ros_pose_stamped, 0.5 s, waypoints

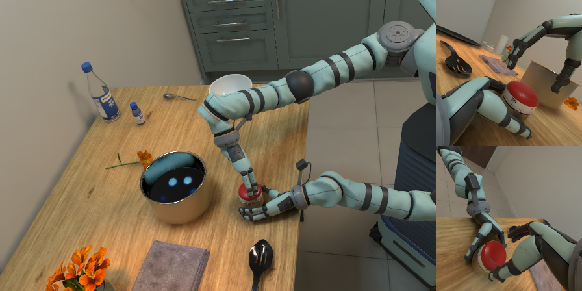R 730 -190 90, 0 0 -100, 23 97 0, 70, tips 13 -2 105, 18 81 105, 3 81 105. L 728 -184 18, 33 -90 -29, -94 -34 0, 77, tips 13 6 105, 18 -84 105, 3 -84 105. Camera 1008 395 874, -26 -67 -70, -83 53 -19
right_pose: {position: {x: 0.7298, y: -0.1899, z: 0.0901}, orientation: {x: 0.115, y: 0.993, z: 0.001, w: 0.001}}
right_gripper: {position: 0.0701}
right_thumb: {thumb_x: 0.0128, thumb_y: -0.0020, thumb_z: 0.1046}
right_index: {index_x: 0.0177, index_y: 0.0808, index_z: 0.1053}
right_middle: {middle_x: 0.0034, middle_y: 0.0805, middle_z: 0.1052}
left_pose: {position: {x: 0.7280, y: -0.1844, z: 0.0180}, orientation: {x: 0.657, y: -0.461, z: 0.489, w: 0.340}}
left_gripper: {position: 0.0774}
left_thumb: {thumb_x: 0.0128, thumb_y: 0.0058, thumb_z: 0.1046}
left_index: {index_x: 0.0177, index_y: -0.0844, index_z: 0.1053}
left_middle: {middle_x: 0.0034, middle_y: -0.0841, middle_z: 0.1052}

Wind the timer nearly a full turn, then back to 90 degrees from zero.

right_pose: {position: {x: 0.7297, y: -0.1895, z: 0.0692}, orientation: {x: 0.065, y: 0.998, z: 0.002, w: 0.000}}
right_gripper: {position: 0.0703}
right_thumb: {thumb_x: 0.0129, thumb_y: -0.0025, thumb_z: 0.1039}
right_index: {index_x: 0.0177, index_y: 0.0810, index_z: 0.1049}
right_middle: {middle_x: 0.0034, middle_y: 0.0807, middle_z: 0.1052}
left_pose: {position: {x: 0.7281, y: -0.1844, z: 0.0180}, orientation: {x: 0.657, y: -0.461, z: 0.489, w: 0.340}}
left_gripper: {position: 0.0657}
left_thumb: {thumb_x: 0.0129, thumb_y: 0.0002, thumb_z: 0.1049}
left_index: {index_x: 0.0177, index_y: -0.0773, index_z: 0.1055}
left_middle: {middle_x: 0.0035, middle_y: -0.0766, middle_z: 0.1052}
